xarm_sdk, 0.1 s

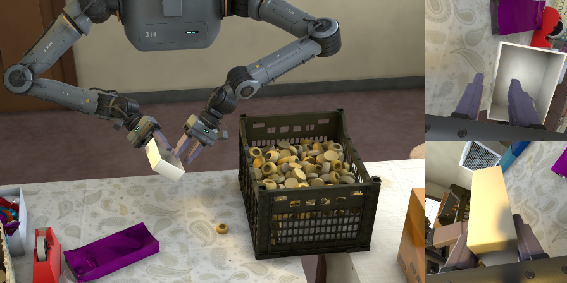R 444 -64 202, 80 51 -32, 12 -66 -75, 46. L 458 0 199, 26 -62 -74, 13 -73 67, 36. Camera 1982 -47 1284, -82 7 -56, 10 100 -1
right.set_servo_cartesian([443.7, -63.6, 202.1, -113.0, -35.9, -43.8])
right.set_gripper_position(414)
left.set_servo_cartesian([457.6, -0.4, 198.6, 137.9, -6.3, 15.8])
left.set_gripper_position(329)

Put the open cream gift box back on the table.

right.set_servo_cartesian([443.9, -63.2, 202.4, -113.0, -35.9, -43.7])
right.set_gripper_position(326)
left.set_servo_cartesian([465.5, -14.3, 180.5, 137.7, -6.3, 16.1])
